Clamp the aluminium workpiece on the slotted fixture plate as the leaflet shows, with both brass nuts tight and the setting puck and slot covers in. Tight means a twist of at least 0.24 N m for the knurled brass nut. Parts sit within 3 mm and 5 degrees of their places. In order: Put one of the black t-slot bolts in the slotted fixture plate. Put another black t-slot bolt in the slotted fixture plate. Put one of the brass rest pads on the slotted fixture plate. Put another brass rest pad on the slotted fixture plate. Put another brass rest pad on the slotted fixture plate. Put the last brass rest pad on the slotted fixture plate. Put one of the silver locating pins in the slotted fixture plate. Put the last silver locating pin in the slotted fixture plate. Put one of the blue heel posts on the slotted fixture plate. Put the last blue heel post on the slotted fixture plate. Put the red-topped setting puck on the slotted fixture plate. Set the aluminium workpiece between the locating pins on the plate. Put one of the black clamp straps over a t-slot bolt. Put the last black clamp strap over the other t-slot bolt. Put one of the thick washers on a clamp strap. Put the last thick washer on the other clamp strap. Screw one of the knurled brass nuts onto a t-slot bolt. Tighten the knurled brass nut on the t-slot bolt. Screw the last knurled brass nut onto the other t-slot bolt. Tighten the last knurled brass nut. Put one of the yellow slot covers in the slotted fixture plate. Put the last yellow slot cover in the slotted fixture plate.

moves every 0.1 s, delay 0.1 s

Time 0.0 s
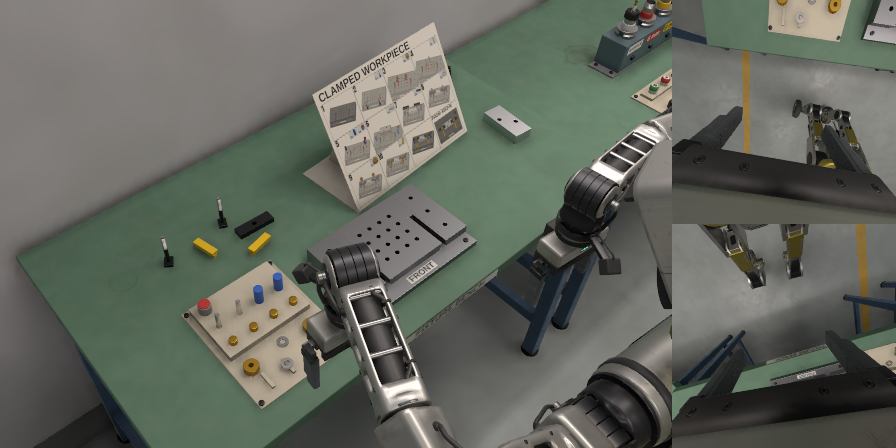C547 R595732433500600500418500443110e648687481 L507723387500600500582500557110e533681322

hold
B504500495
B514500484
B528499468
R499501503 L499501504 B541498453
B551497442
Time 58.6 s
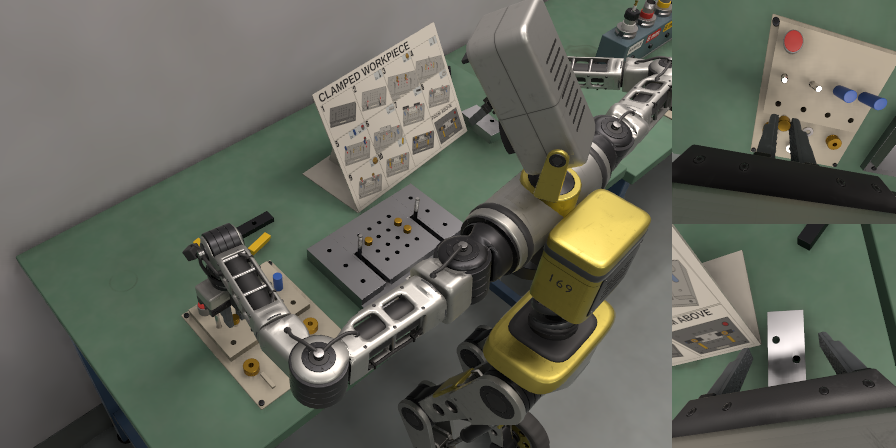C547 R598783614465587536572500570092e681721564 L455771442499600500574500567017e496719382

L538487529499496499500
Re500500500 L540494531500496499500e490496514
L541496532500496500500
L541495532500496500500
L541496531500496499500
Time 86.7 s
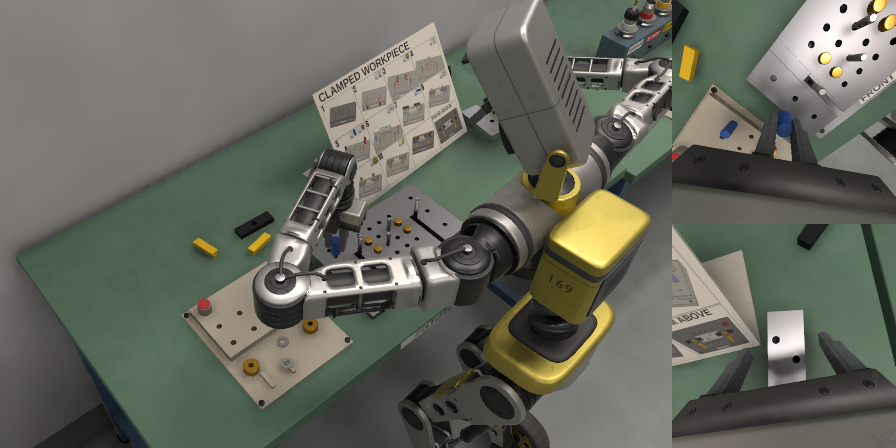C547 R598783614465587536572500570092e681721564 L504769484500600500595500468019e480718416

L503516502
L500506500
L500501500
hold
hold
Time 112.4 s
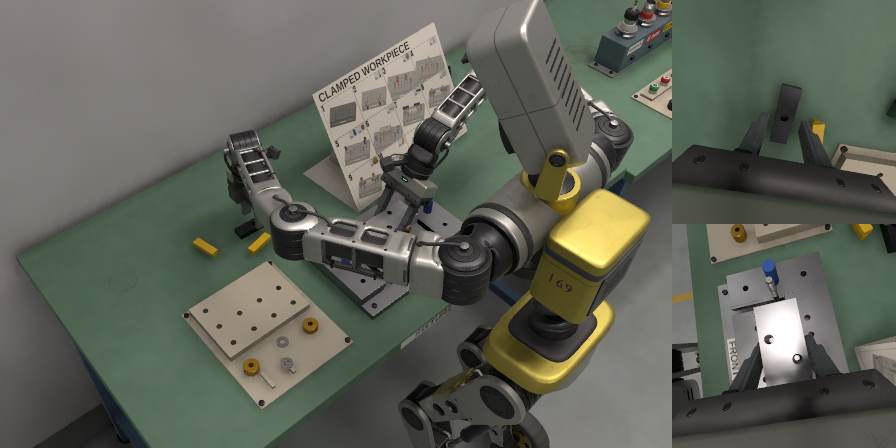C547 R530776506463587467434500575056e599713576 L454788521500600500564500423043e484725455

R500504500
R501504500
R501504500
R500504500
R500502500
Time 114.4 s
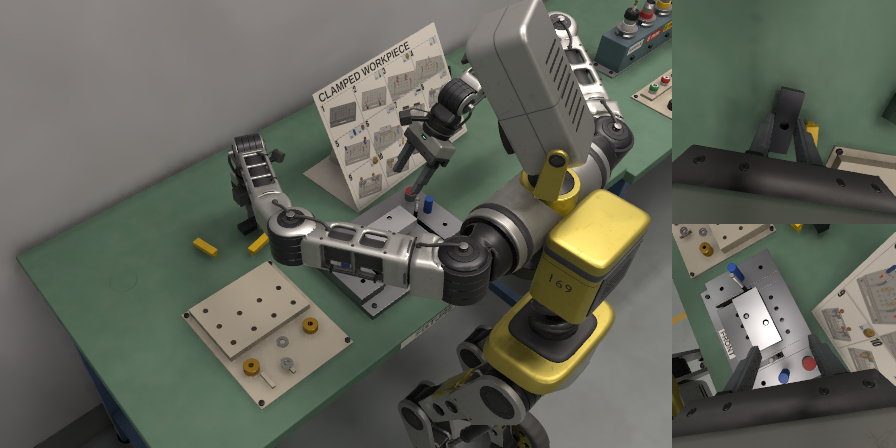C547 R540760528457588480459500591066e622704581 L458788519500600500563500423028e483725451

R524491546501519499497 L542476479500499499500
R524493548500519499500 L543479479
R524494548500520499500 L544479479499499500500e497489480
R524497548500520500500 L544480479e498489481
R524500548501520500496 L543480479e499491484
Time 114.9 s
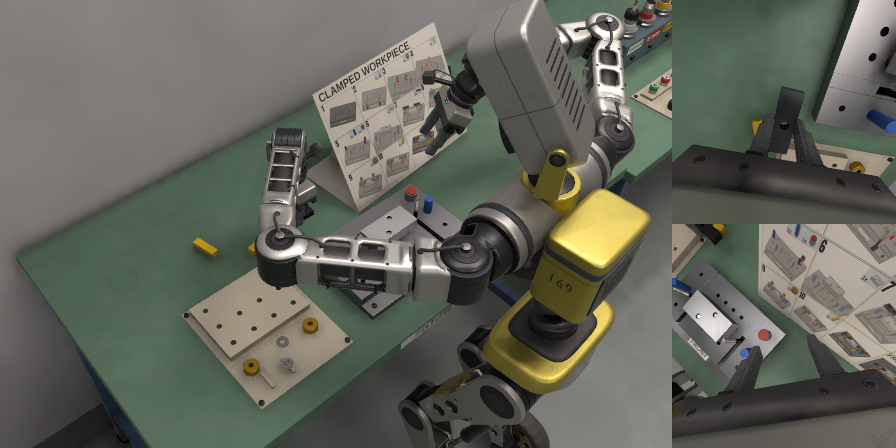C547 R553755554454589497495500600063e646705581 L481775508499600500564501423028e479719436

R524501548501521500500 L543480479500499499500e500490488
R525502547501521501500 L544480479
R526502547501521501500 L545482479499499499500
R527503547500521500496 L543487480499499499500
R527503547500522500500 L531499485
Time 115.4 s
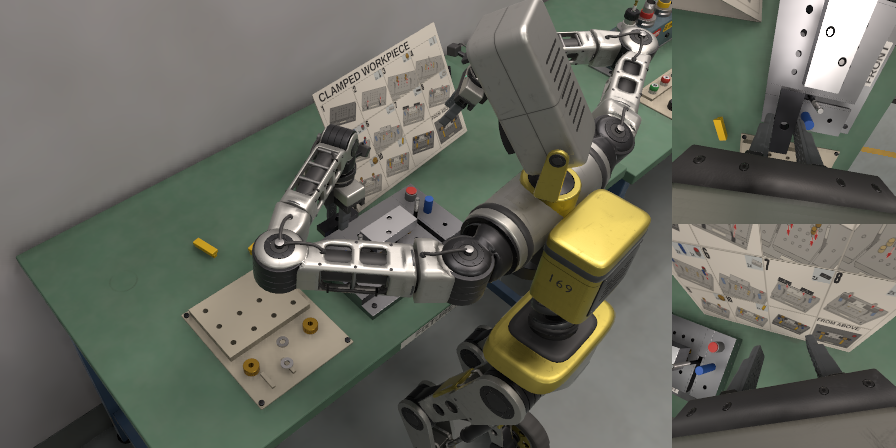C547 R567756580456588516534500594059e663711576 L505764497499600500565501424028e479714430

R527502547501522500500 L518509491
R526501547501522500500 L508510496
R526501547500522499496 L503504499
R524503548500522499500e500497499 L501501500
R520505549500523500500
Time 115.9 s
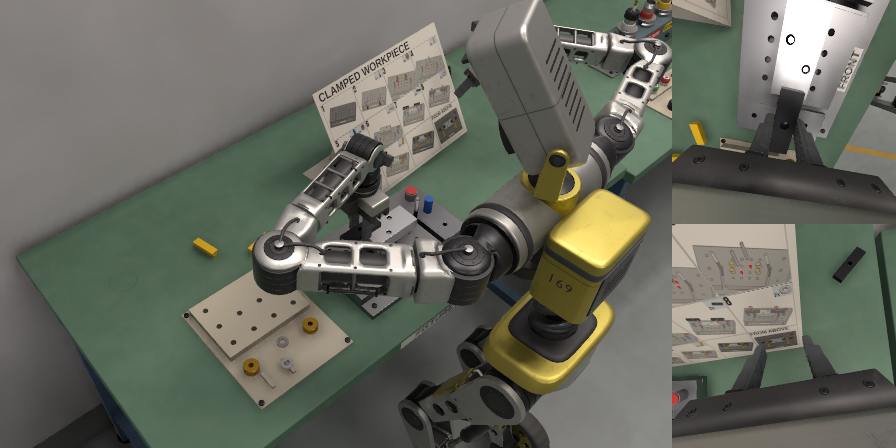C547 R582757607466588532569500572051e670715572 L514767492500600500566500425028e479715430

R514507550500522500500
R509512551500521499497
R502516550501521500500
R497518548502520500500
R493521546502518500500
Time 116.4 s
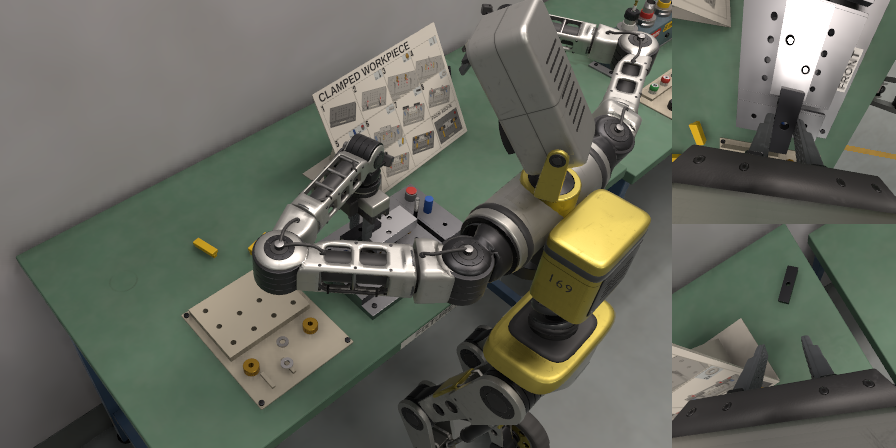C547 R589762634483589543593500537048e662713577 L514767492500600500566500424028e479716430

R490523545502517500497
R487525544502516501500
R486525542502515501500
R487524535502512500500
R487523528502509500500
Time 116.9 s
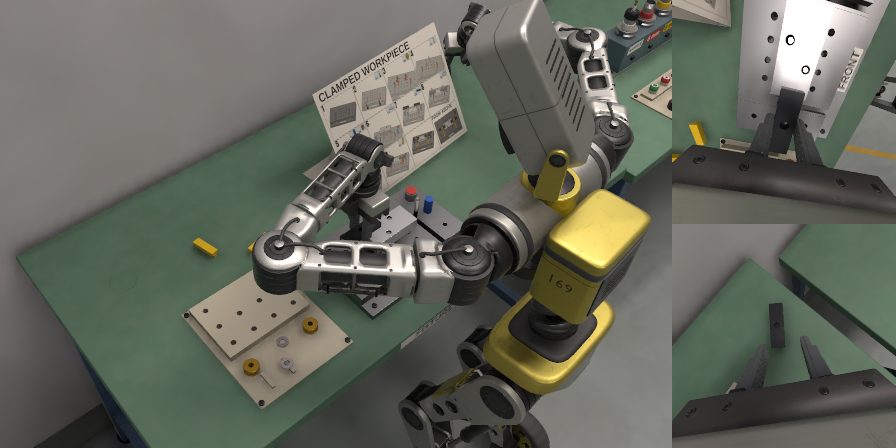C547 R584775659497588548600500505045e637716583 L514767492500600500566500424028e479716430

R489522520502507500500
R493520511501504500500
R496516505
R498509502501500500500
R499504500
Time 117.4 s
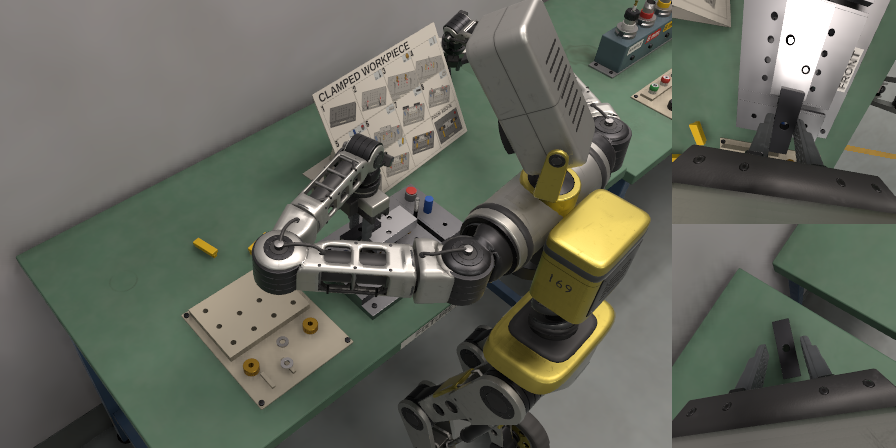C547 R580786669503587549600500494045e616725582 L514767492500600500566500424028e479716430

hold
hold
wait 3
L500500500
L500502500
L500504500
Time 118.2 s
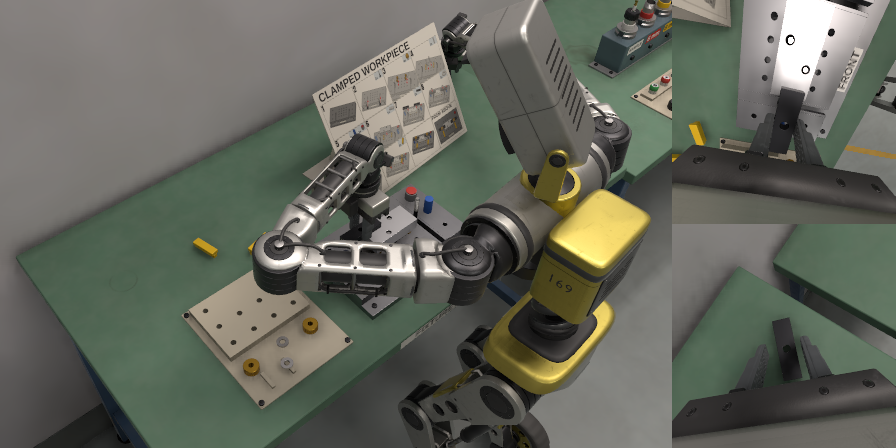C547 R580787669503587550600500494045e616726582 L514767492500600500566500424028e479716430

L500504500
L500504500
L500505500
L500505500500499500500
L500505500
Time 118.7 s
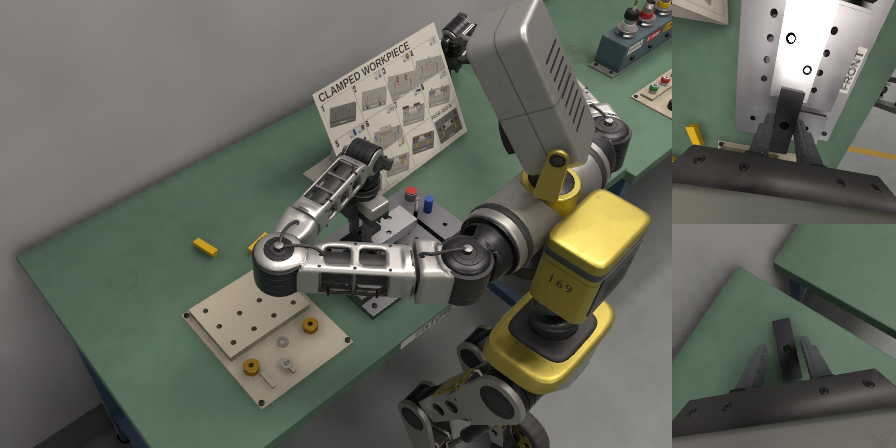C547 R580787669503587550600500494045e616726582 L514770492500600500566500424028e479717430

L500504500
L500504500
L500505500
L500505500
L500504500
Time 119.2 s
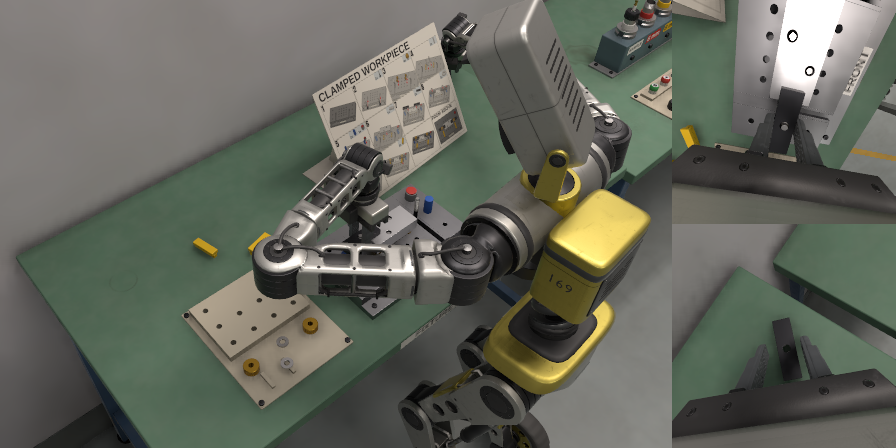C547 R580787669503587550600500494045e616726582 L514773492500600500566500425028e479718430

L500504500
L500504500
hold
hold
L500499500
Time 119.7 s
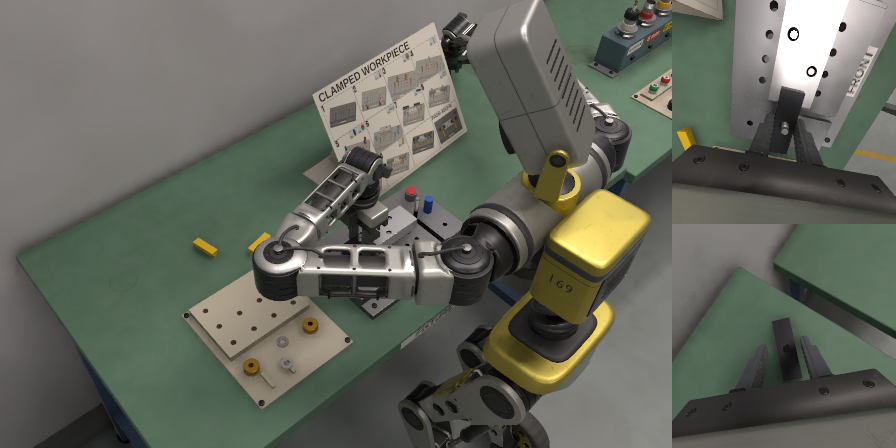C547 R580787669503587550600500494045e616726582 L514775492500600500566500425028e479719430

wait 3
R500504500 L500499500500500500513
R501509500
R501513499 L499491498500499500500
R501514500500500500492 L497483494500497500500
R501509500 L489482480500488500500
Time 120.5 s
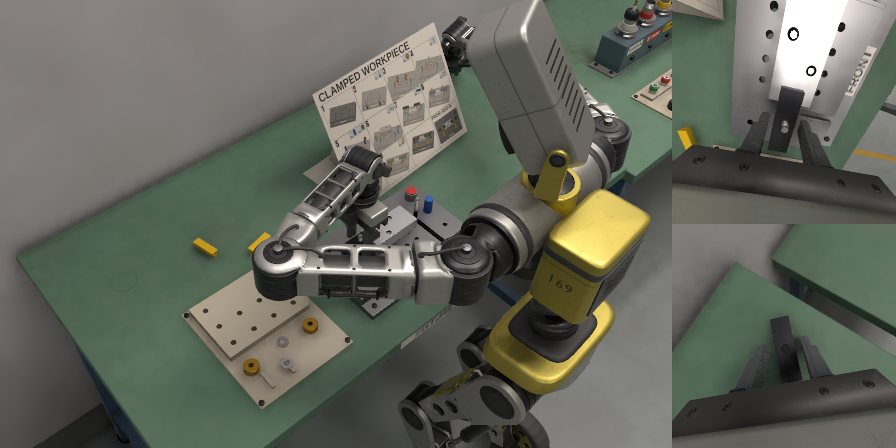C547 R580790669503587550600500494045e615727581 L514773492500600500567500425041e479719429

R500504499500500500462 L480487464500479500500
L475497456500475500500
R500498500 L474506454500473500500
R500490501 L473511453499472500500
R500478501 L473511453499473500500
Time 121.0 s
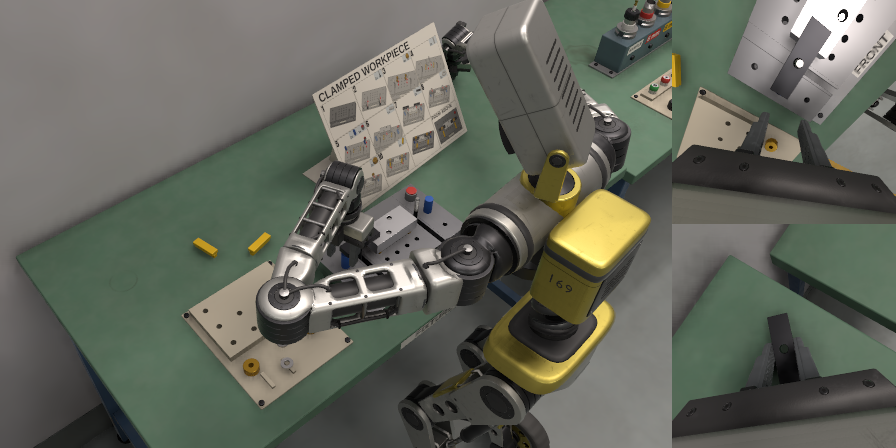C547 R580793669503587550600500494028e615729581 L504769474500600501590500456041e483718404

R500463500 L474511453500473500500
R500451499 L474512453500472500500
R500446499 L473512453499473500500
R500446500 L473512454499473500500
R500446501 L474515455500473501500e532500472
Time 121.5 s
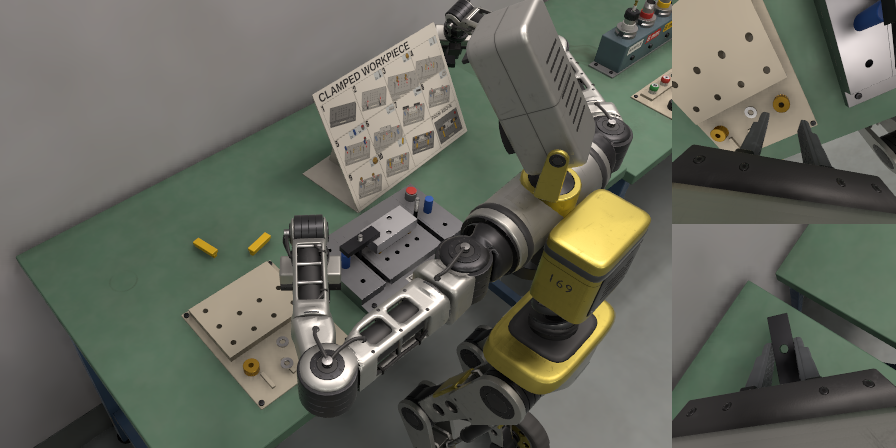C547 R580772669503587550600500494028e620718583 L489775447501600500600499507041e501719376

R500446500 L476518458500475501500e527501478
R500445500 L483521471500483500500e516500489
R499446499500499500500 L491523485500491500500e505499496
R497448494500497500500 L497516494
R495451487500494500500 L499506499
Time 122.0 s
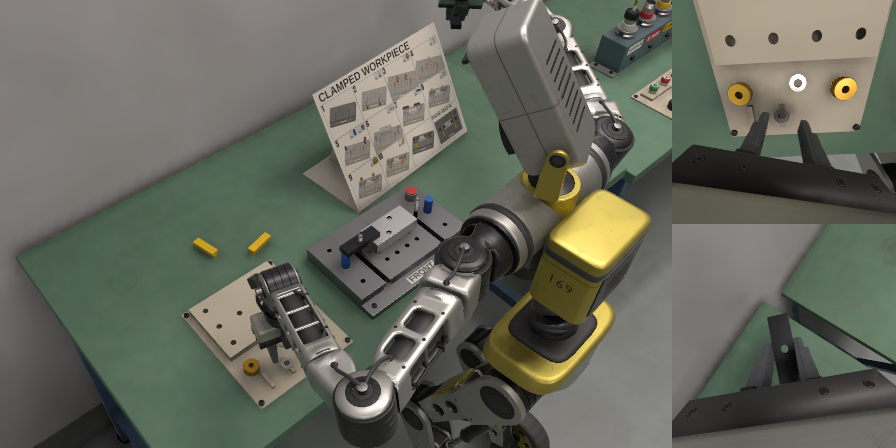C547 R580743669503587550600500495028e617705581 L479786429501600500590499544041e513719367

R494462477500489500500
R493475470501486500500 L500500500
R491484464500483500500
R487490456499479500500
R485495449500477500500
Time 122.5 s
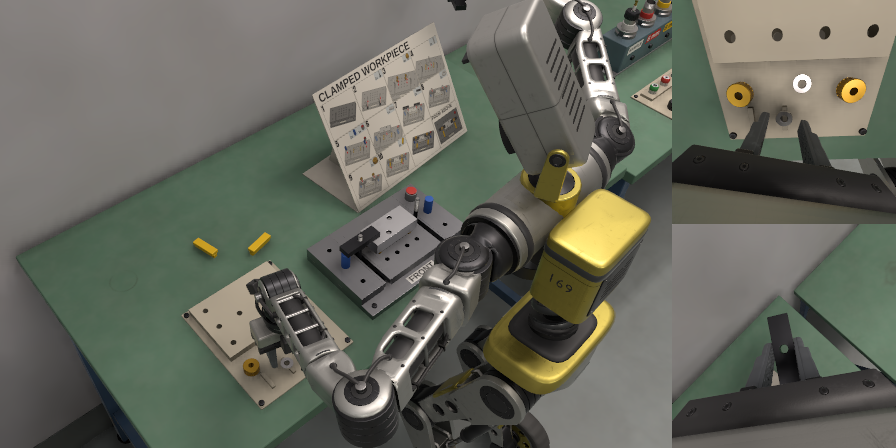C547 R577724655492586550599500516028e631697580 L478787429500600500590500544041e513719367

R485498446500476501500
R485499445499475501500e528503496
R485498445499474500500
R485498445499475500500
R485498445499475500500
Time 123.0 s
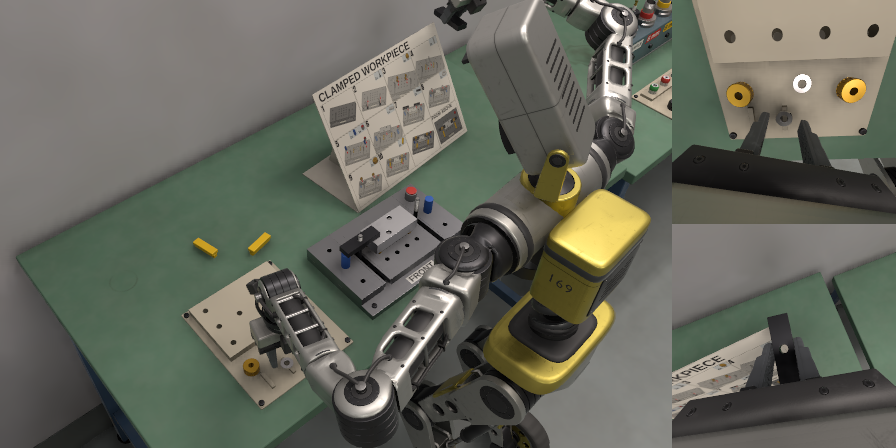C547 R569722626471586541581500559028e648698578 L478788429500600500590500544041e513719367

R486498444499475500500
R486498444500475500500
R486498444500475500500
R486498444499474500500e500497499
R486498444499474500500e498494499
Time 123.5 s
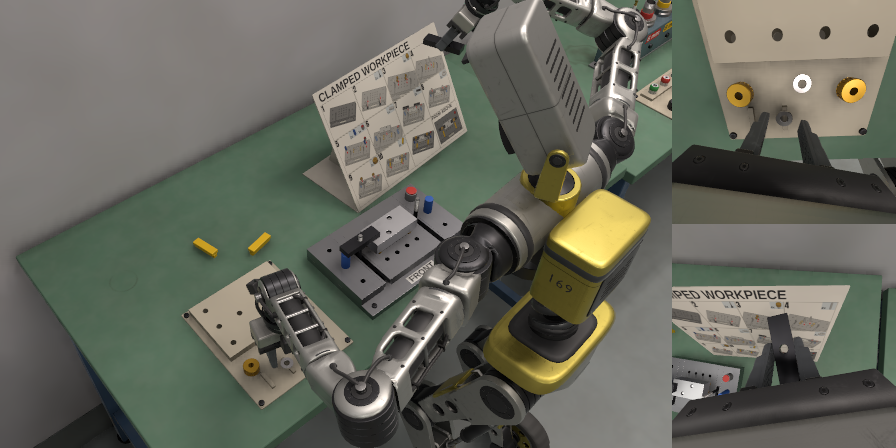C547 R562721596456586524545499589028e653700578 L478787429500600500590500544041e513719367

R486498444499475500500
R487498443499475500500
R487498443499475500500
R487497444499475501500
R488498444499475501500
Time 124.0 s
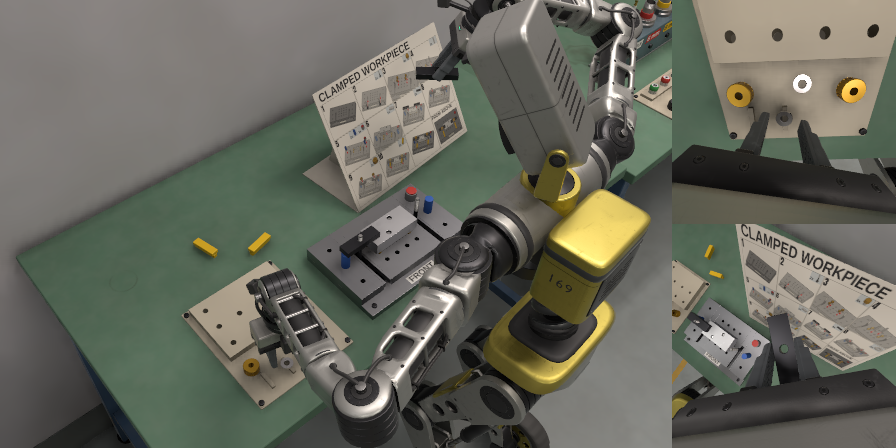C547 R555720565451587500499499600028e648697578 L478787429500600500590500544041e513719367

R489498444499475500500e477491501
R489498444499475500500e473489500
R489501445500475500500e470491500
R490511448500477500500
R492523456499480500500
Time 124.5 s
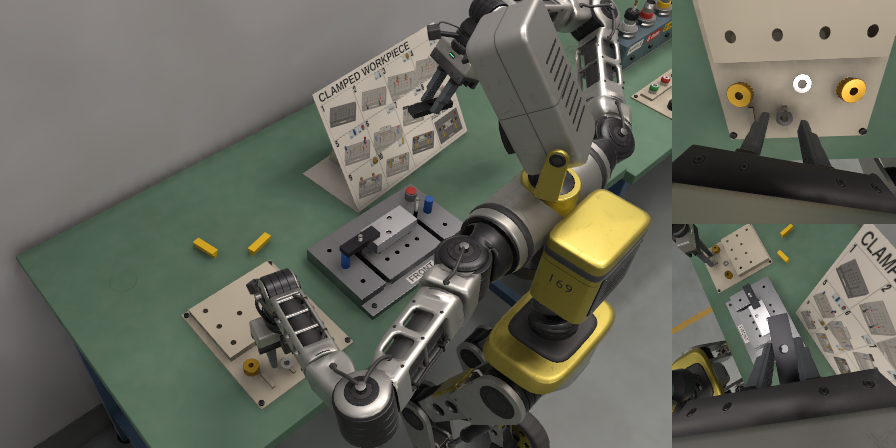C547 R549720535456587477453500588028e635692578 L478787429500600500590500544041e513719367

R495537470499486501500
R497547484499492501500
R499551493
R500553499e499519505
R500553501
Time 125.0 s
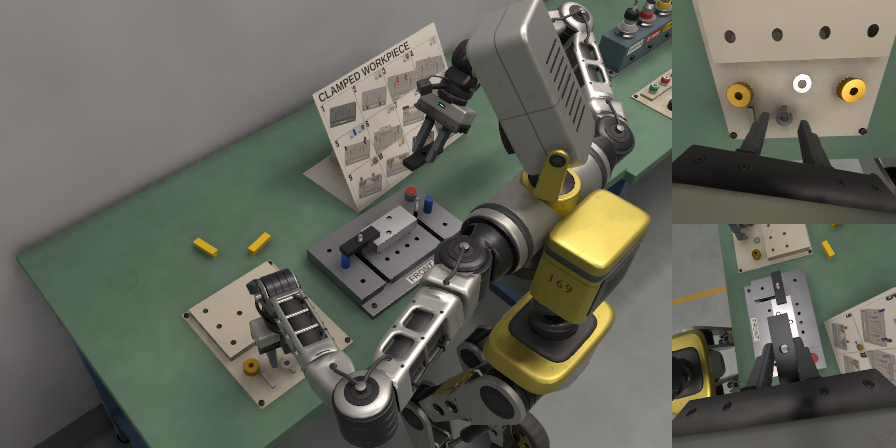C547 R546741520462587467434500575028e625700580 L478788429500600500590500544041e513719367

R500549501
R500539500
R501526500
R501513500
hold
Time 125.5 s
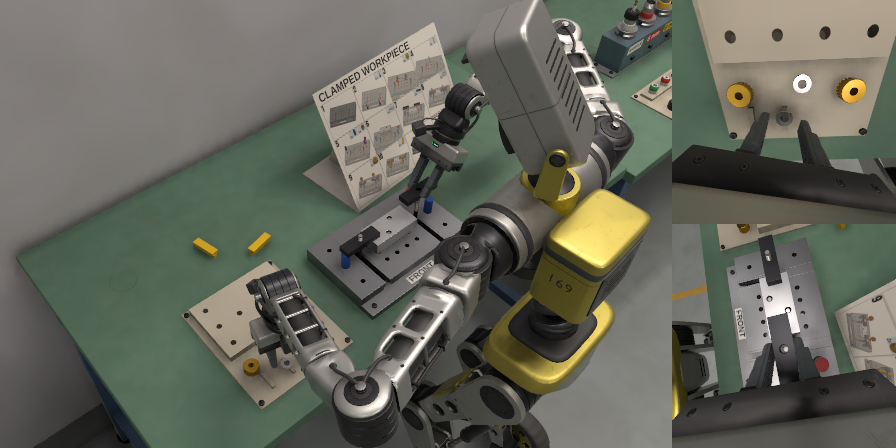C547 R546765520462586467434500575028e623710582 L478788429500600500590500544041e513719367

R500500501
hold
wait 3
R500500500
R500502500
R501503500
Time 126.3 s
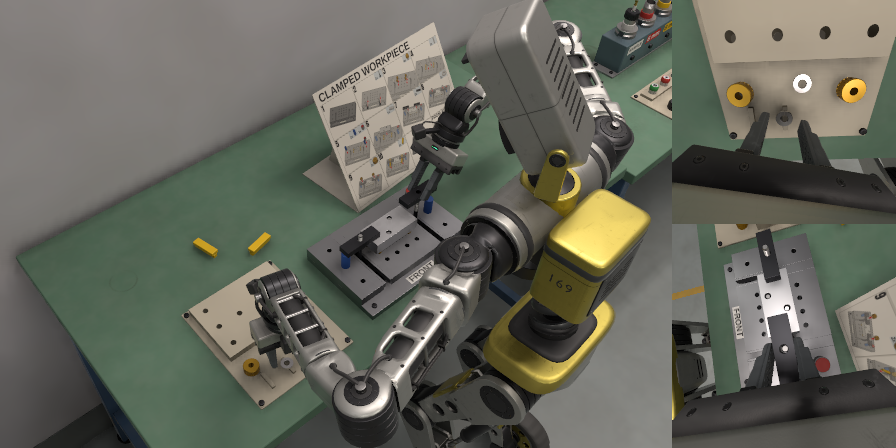C547 R546766520462586467434500575028e623710582 L478788429500600500590500544041e513719367

R501504500
R500505500
R500505500
R500504500
R500504500
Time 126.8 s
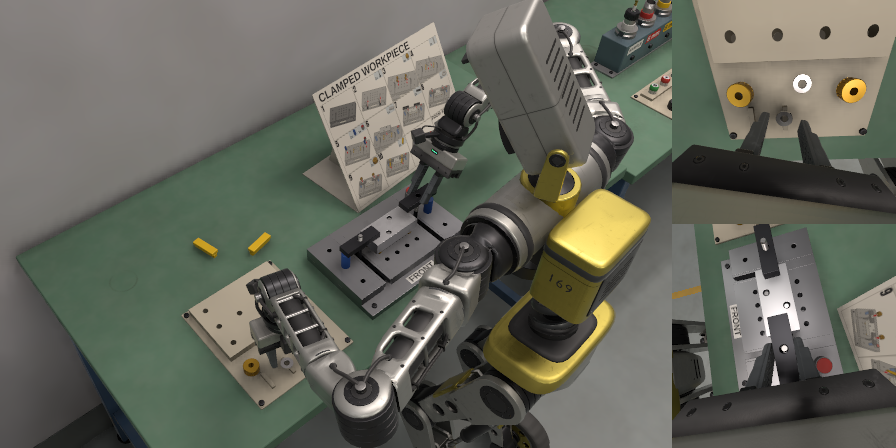C547 R546769520462587467434500575028e623712583 L478788429500600500590500544041e513719367

R500505500
R500505500
R500504500
R500504500
R500505500
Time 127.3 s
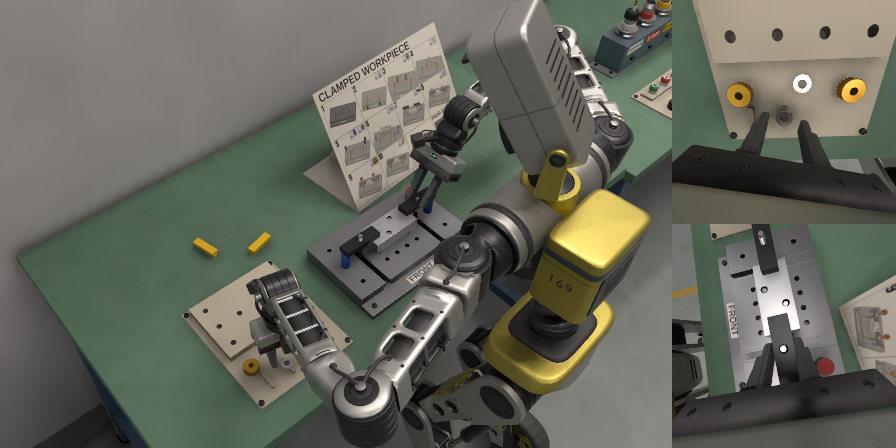C547 R546772520462586467434500575028e623714583 L478788429500600500590500544041e513719367

R501505500
R501504500
R500501500
hold
hold
R500499500500500500513 L501507500
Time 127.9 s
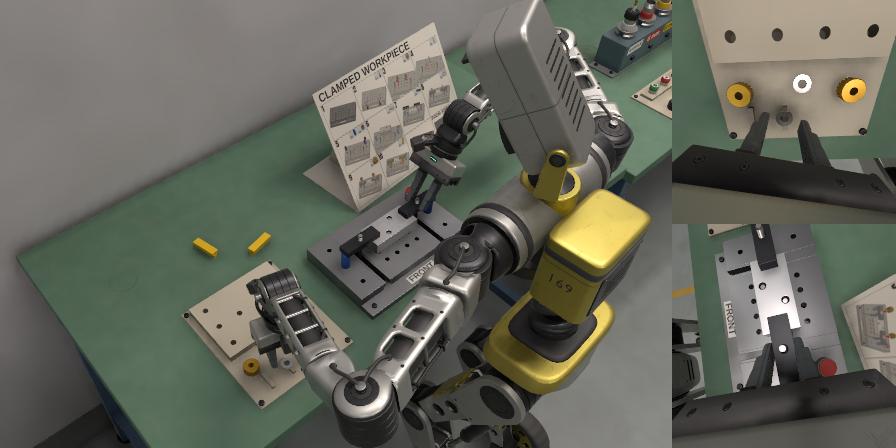C547 R546774520462587467434500575028e622715583 L478788429500600500590500544041e513719367

L501513499500500500493
R501492502e502492499 L501510499
R505484506 L500504500500500500466
R514480517
R523480528 L501498501
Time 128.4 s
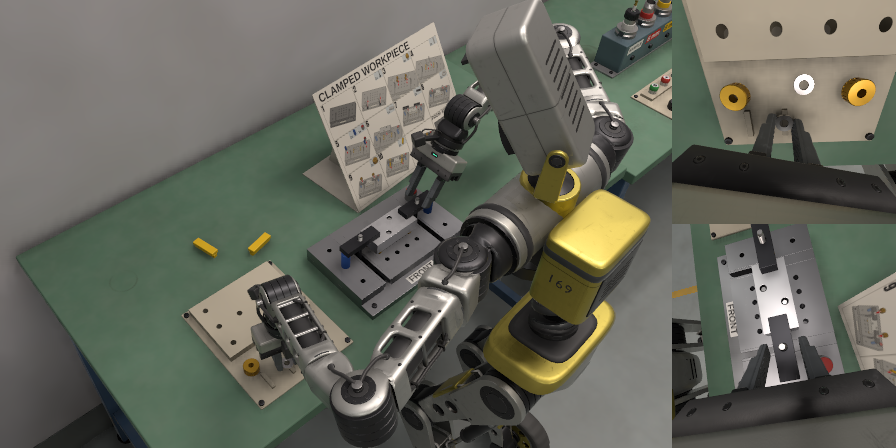C547 R547770521462587467434500575041e624712583 L479791428500600500590500544023e512719367

R529486536 L502491504500502500500
R531491539 L505483508500505500500
R532494540 L512477521500512500500
R532495540 L519476534500520500500
R531496540 L524478542500524500500
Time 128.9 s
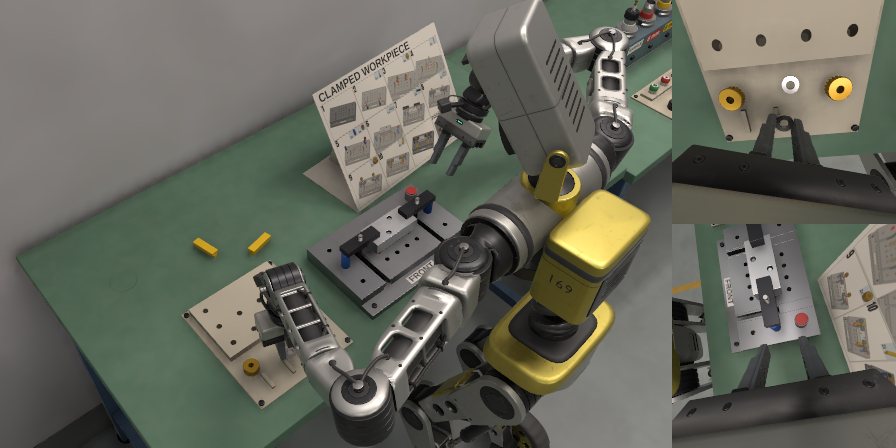C547 R562763540462586467434500575041e652714580 L481785433500600500594500535022e511719368

R531496540 L525481544500526500500
R531496539 L525482544500527500500
R529496537 L525483545500526500500
R522497529e511503493 L526483545500526500500e467495547
R515498518e510499493 L526483545500527499500e483494527
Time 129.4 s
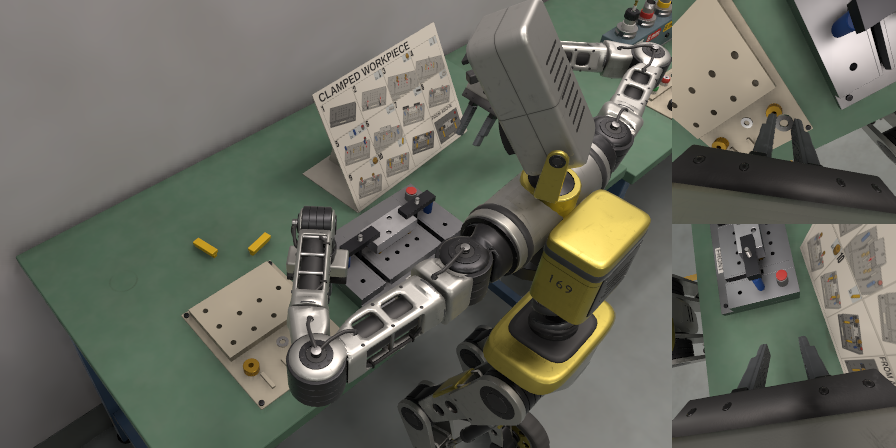C547 R579760562462586467434500575041e671717572 L495774457500600500599500487022e493720385

R507500509 L525483545500526499500e474493555
L526483546499526500500e477493562
R500501501 L526485546500527500500e485490562
L525490543500525500500
L519501532500519500500
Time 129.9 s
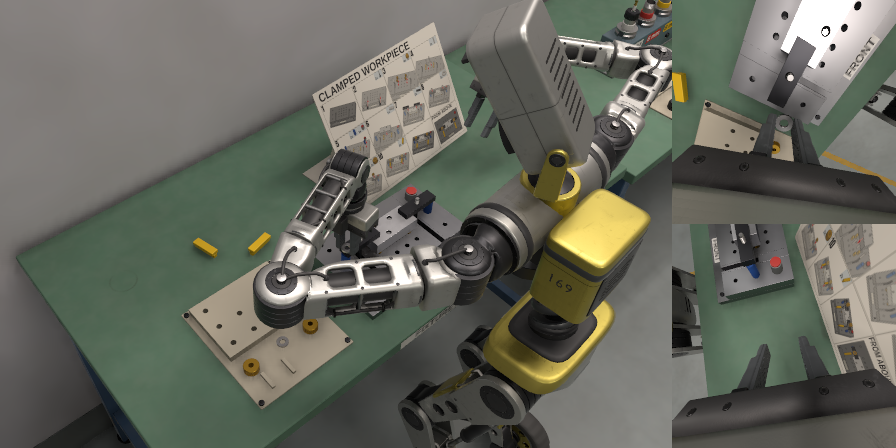C547 R583760567462587467434500575041e674718570 L509765483500600500579500439022e480715417

L511512520501512500500
L504511508
L501505502
L500502500500500500500
hold
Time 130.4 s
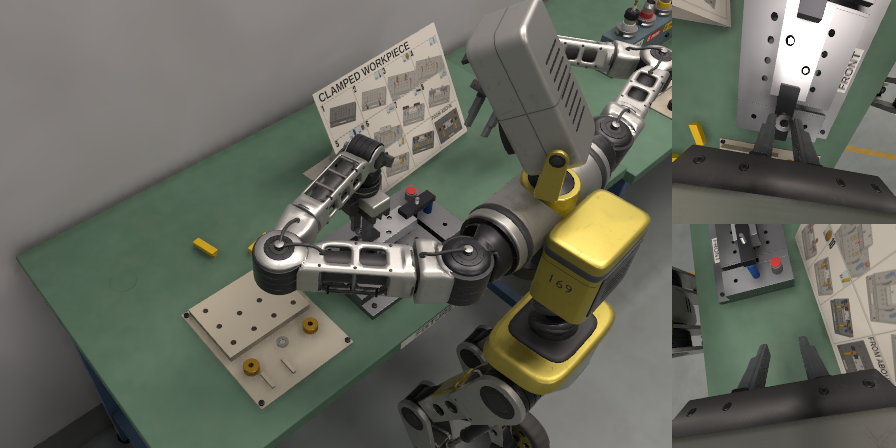C547 R583760567462587467434500575041e674718570 L515767492500600500566500425022e479716430

hold
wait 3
L499502499
L499504499
L500505499
L500506500
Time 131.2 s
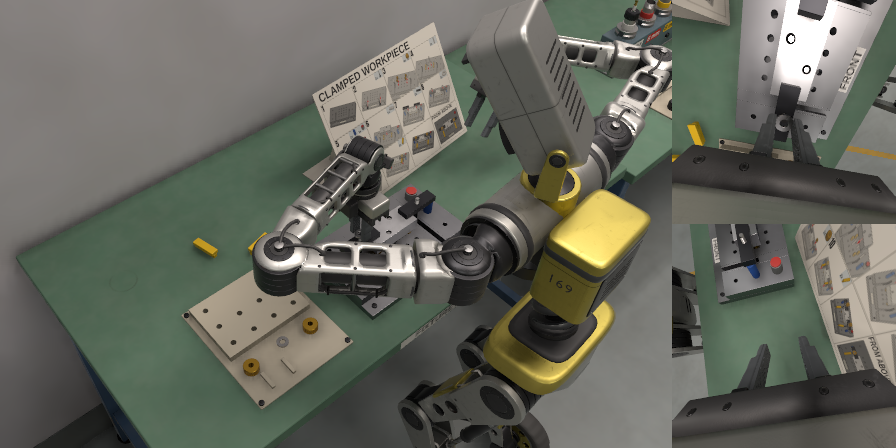C547 R583760567462587467434500575041e674718570 L514768492500600500566500425022e479717430

L500506500
L500506500
L500505500
L500504500
hold
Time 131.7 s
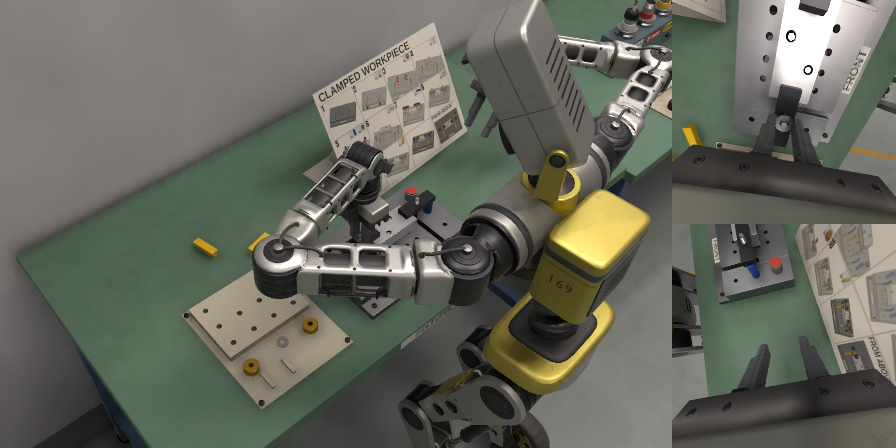C547 R583760567462587467434500575041e674718570 L514771492500600500566500425022e479718429

hold
hold
L500500500500500500513
hold
hold
hold
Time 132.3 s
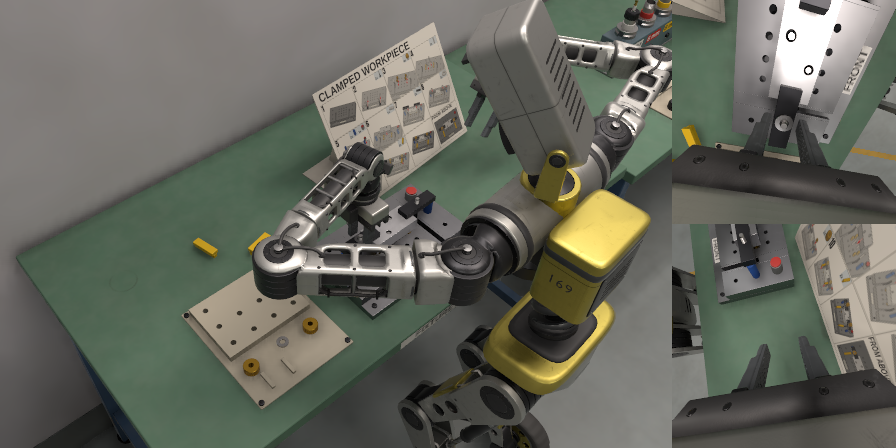C547 R583760567462587467434500575041e674718570 L514772492500600500566500425035e479718429

L499496499500499500500
L497489497500498500500
L491488488500493500500
L481493476500486500500
L474500467500480500503
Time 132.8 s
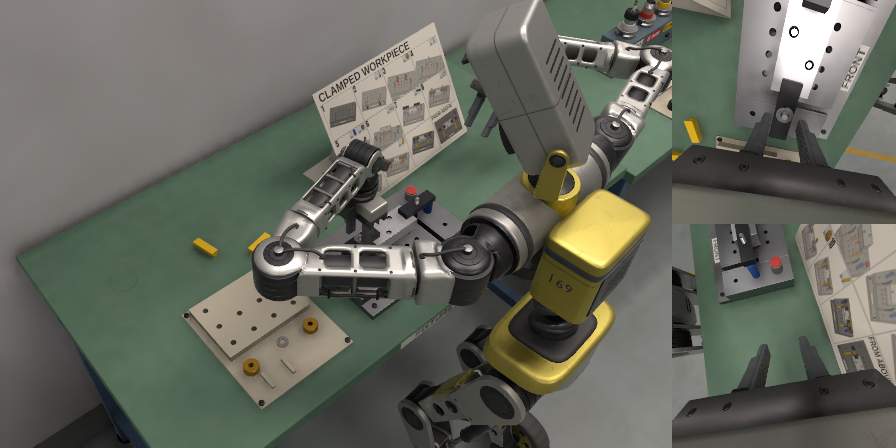C547 R583760567462587467434500575041e674718570 L512768490500600500570500428035e479717426

L471507463500478500500
L471511463500478500500
L471512463500478500500
L471512463500478500500
L471512463500478500500
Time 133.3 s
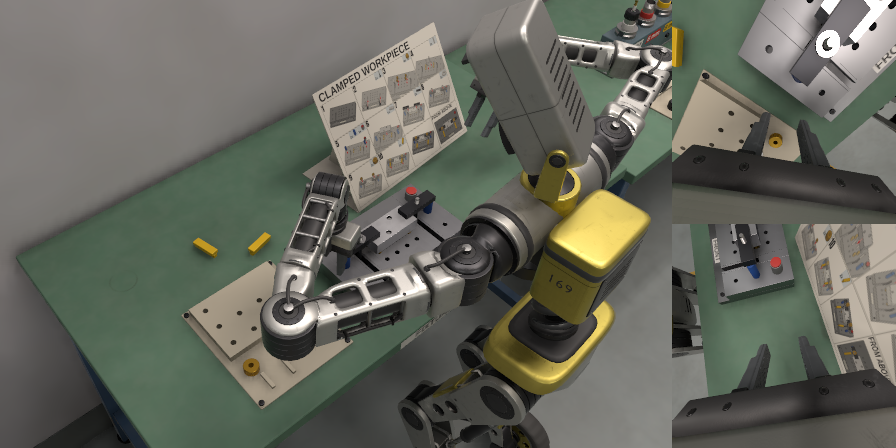C547 R583760567462586467434500575041e674718570 L497772470500600500592500462038e486719399

L471512463499478500500
L471512464499478500500
L472515465500478500503
L473519466500479500500
L479522473500484501500
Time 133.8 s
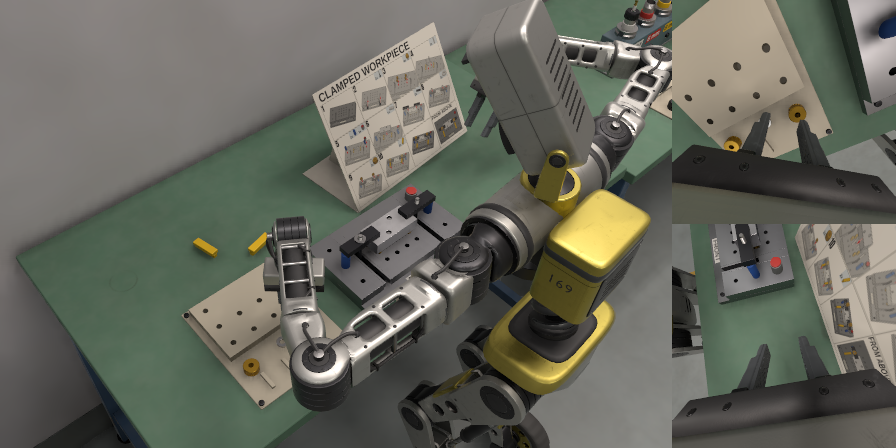C547 R583760567462586467434500575041e674718570 L481779450501600500600499503042e498720380

L489523486500492501500
L496518495499497500500
L498509499
L500503500
hold
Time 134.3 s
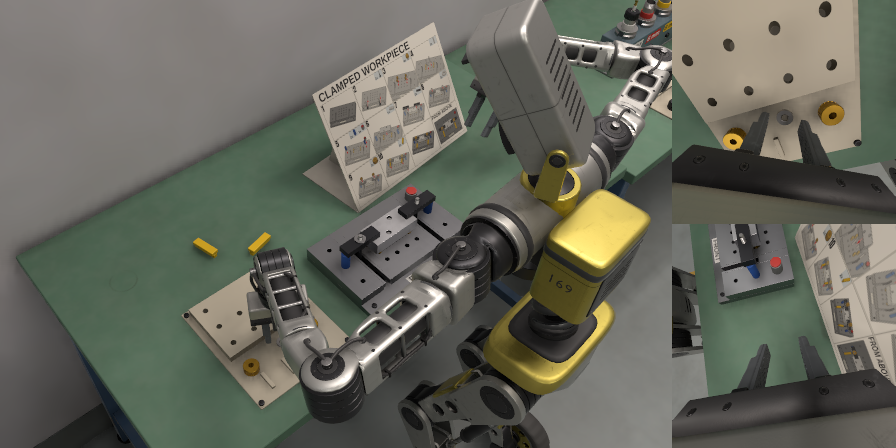C547 R583760567462587467434500575041e674718570 L475789442500600500598500519041e501720376

hold
hold
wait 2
L500507501
L500513501501500500493
L500510500
